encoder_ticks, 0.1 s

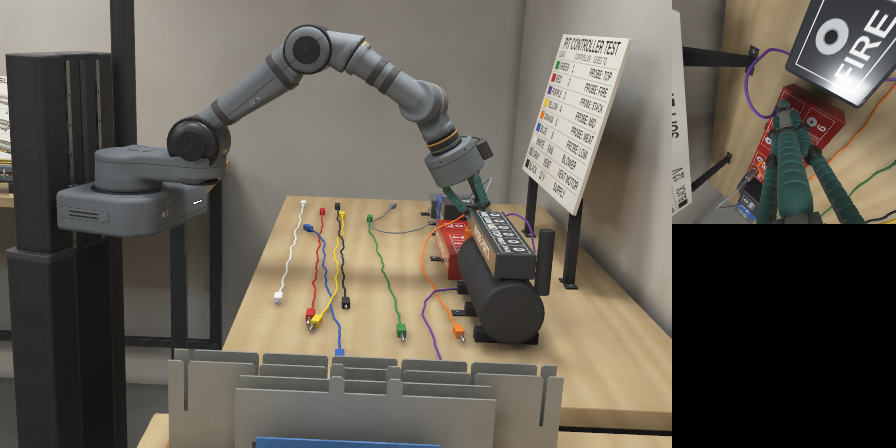R joints -5 -6 42 79 5 34 -2, 782 160 948, 47 21 -86, -4 -96 -26, 16. Torso joints 725. Base. Camera 1033 -1457 1347, -33 92 -23, 94 34 3
1995,1975,2530,2945,2109,2435,2024,16,725,0,0,2048

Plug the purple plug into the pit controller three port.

1994,1976,2547,2937,2109,2434,2026,0,725,0,0,2048
